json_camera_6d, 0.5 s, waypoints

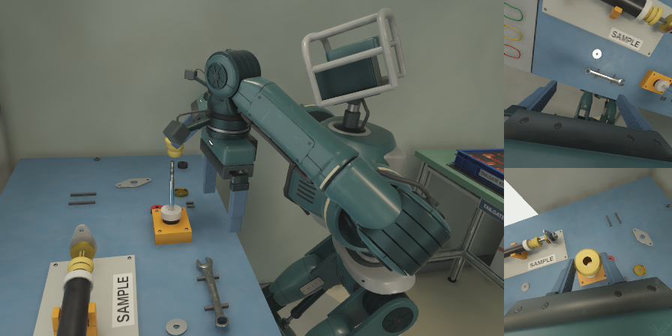R -182 -72 955, -73 66 17, -18 -43 88, 46. L -50 57 631, -11 90 42, -40 -43 81, 110. Base. Camera 603, 10 -90 -41
{"right": {"position": [-0.182, -0.072, 0.955], "rotation": [-0.656, -0.614, -0.439, -0.184, -0.434, 0.882], "gripper": 0.046}, "left": {"position": [-0.050, 0.057, 0.631], "rotation": [-0.912, 0.074, -0.404, -0.395, -0.429, 0.812], "gripper": 0.110}, "base": [0.000, 0.000, 0.000]}

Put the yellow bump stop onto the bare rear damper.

{"right": {"position": [-0.187, -0.048, 0.947], "rotation": [-0.655, -0.615, -0.439, -0.185, -0.433, 0.882], "gripper": 0.036}, "left": {"position": [-0.050, 0.057, 0.631], "rotation": [-0.912, 0.074, -0.404, -0.395, -0.429, 0.812], "gripper": 0.110}, "base": [0.000, 0.000, 0.000]}
